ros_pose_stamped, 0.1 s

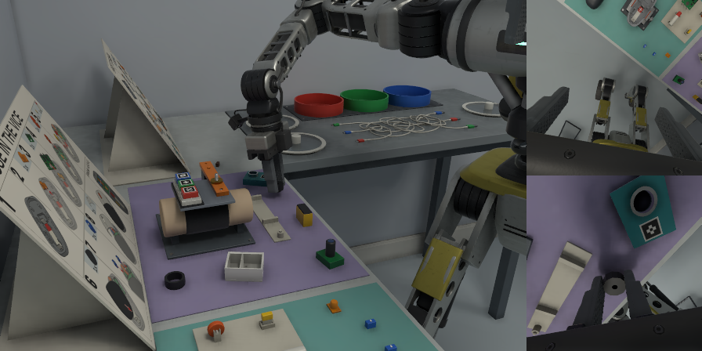R 257 -400 28, -7 16 -98, -93 -37 0, 25. L 382 130 391, 0 0 -100, 0 -100 0, 110. Base. Camera 888 267 454, -61 -68 -41, -74 67 -1
right_pose: {position: {x: 0.2574, y: -0.3996, z: 0.0275}, orientation: {x: -0.826, y: 0.557, z: 0.072, w: 0.048}}
right_gripper: {position: 0.0254}
left_pose: {position: {x: 0.3822, y: 0.1304, z: 0.3906}, orientation: {x: 1.000, y: 0.001, z: 0.000, w: 0.000}}
left_gripper: {position: 0.1100}
base: {forward: 0.0000, left: 0.0000, turn_left: 0.000}

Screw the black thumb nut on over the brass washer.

right_pose: {position: {x: 0.2726, y: -0.3969, z: 0.0535}, orientation: {x: -0.852, y: 0.517, z: 0.070, w: 0.046}}
right_gripper: {position: 0.0003}
left_pose: {position: {x: 0.3822, y: 0.1304, z: 0.3907}, orientation: {x: 1.000, y: 0.001, z: 0.000, w: 0.000}}
base: {forward: -0.0002, left: 0.0000, turn_left: 0.000}
